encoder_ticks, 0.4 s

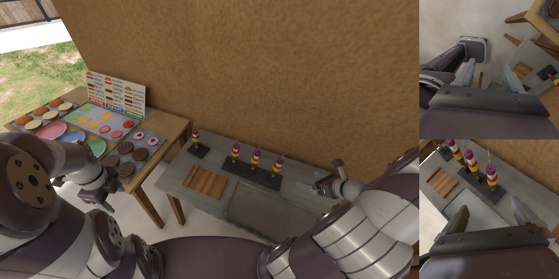R joints 59 17 37 101 73 47 33, 379 -414 277, 64 29 -71, 43 -90 1, 94. L joints 33 2 -14 148 0 44 -129, 244 310 382, 0 0 -100, 100 -9 0, 60. Torso joints 832. Base. Camera 20 0 908, 68 1 -73, 1 -100 0
2714,2245,2473,3201,2879,2577,2420,94,2429,2074,1890,3727,2047,2551,583,60,832,0,0,2048

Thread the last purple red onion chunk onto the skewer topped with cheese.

2722,2242,2467,3206,2863,2582,2427,94,2429,2074,1890,3727,2048,2551,583,60,832,0,0,2048
